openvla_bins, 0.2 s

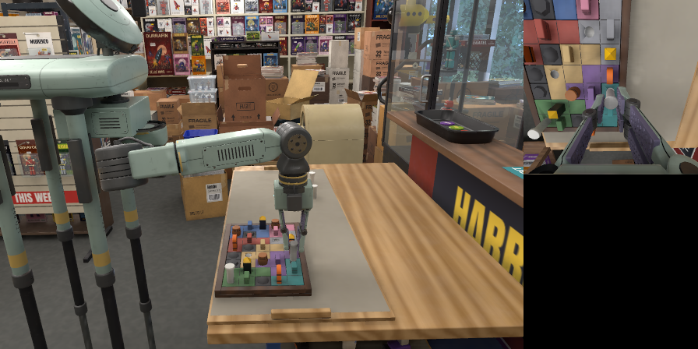R 74 157 934, 3 94 34, 100 -3 -1, 19. Base. Camera 550, -2 -94 -34

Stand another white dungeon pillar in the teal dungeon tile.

127 131 129 128 128 127 22 128 128 128
